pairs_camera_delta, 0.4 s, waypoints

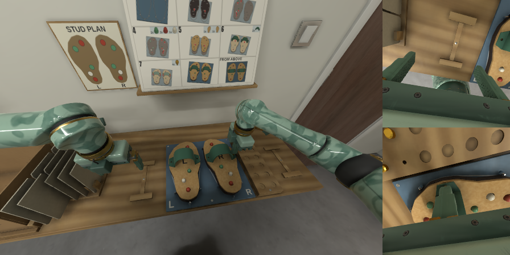R 188 101 554, -1 73 68, 13 67 -73, 0. L -222 129 404, -1 63 77, 99 -11 10, 110. Base. Head 0 43. Camera 507, 0 -74 -68

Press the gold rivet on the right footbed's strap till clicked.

R: position x=-1 y=+4 z=+2 rotation rx=+0.1 ry=+0.0 rz=+0.0 grip=+1 | L: position x=+0 y=+0 z=+0 grip=+1 | base forward=+0 left=+0 turn_left=+0.0 | head pan=-0.1 tilt=+0.0
